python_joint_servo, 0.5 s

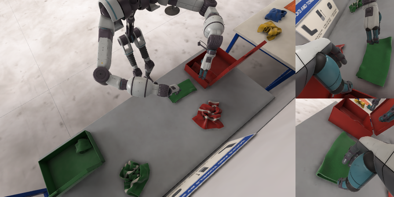R joints 86 43 -79 88 101 -57 -50, 720 -110 881, 0 1 -100, 9 100 1, 45, tips 21 25 153, 30 90 154, 6 91 154. L joints 89 48 -69 98 80 -60 -5, 764 147 1016, 0 0 -100, -63 77 0, 55, tips 21 -20 153, 30 -95 154, 6 -96 155. Torso joints 499. Base. Camera 1087 -549 1988, -38 20 -90, 59 80 -7
right.servo_j([1.507, 0.752, -1.379, 1.544, 1.762, -0.992, -0.876])
right.gripper.move(0.045)
right.move_thumb(0.021, 0.025, 0.153)
right.move_index(0.030, 0.090, 0.154)
right.move_middle(0.006, 0.091, 0.154)
left.servo_j([1.560, 0.834, -1.201, 1.705, 1.389, -1.051, -0.083])
left.gripper.move(0.055)
left.move_thumb(0.021, -0.020, 0.153)
left.move_index(0.030, -0.095, 0.154)
left.move_middle(0.006, -0.096, 0.155)
torso.move(0.499)
base.move(0.000, 0.000, 0.000)

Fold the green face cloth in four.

right.servo_j([1.475, 0.737, -1.402, 1.525, 1.759, -0.940, -0.905])
right.move_index(0.030, 0.091, 0.154)
right.move_middle(0.006, 0.091, 0.153)
left.move_thumb(0.021, -0.019, 0.153)
left.move_middle(0.006, -0.096, 0.154)
